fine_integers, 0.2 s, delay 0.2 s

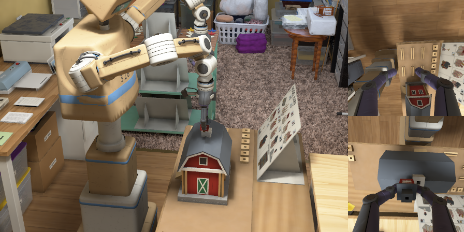R 419 -147 303, -1 1 -100, 0 100 1, 25, tips 0 -20 145, 0 22 146. L 353 325 358, 0 0 -100, 100 -1 0, 40, tips 0 28 146, 0 -28 146. Base. Camera 567 -1764 1181, -14 88 -46, 99 15 -1
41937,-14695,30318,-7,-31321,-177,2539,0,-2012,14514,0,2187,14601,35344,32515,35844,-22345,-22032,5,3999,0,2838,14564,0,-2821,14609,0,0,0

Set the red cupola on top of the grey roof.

42445,-10776,29910,126,-31391,-204,1049,0,232,13506,0,-1125,13009,35330,32564,35846,-22345,-22031,29,3984,0,2906,14546,0,-2793,14604,15,13,-6
